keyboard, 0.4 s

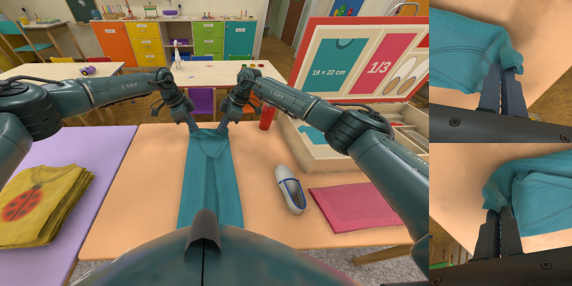R 25 392 474, -40 92 -3, 5 -2 -100, 4. L -78 389 473, 41 91 1, -4 1 100, 4. Base. Head -3 45. Camera 446, 0 71 71, 100 0 0

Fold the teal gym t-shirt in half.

R> d1 r34 s38 i4 x4 L> d2 r33 s38 i2 z3
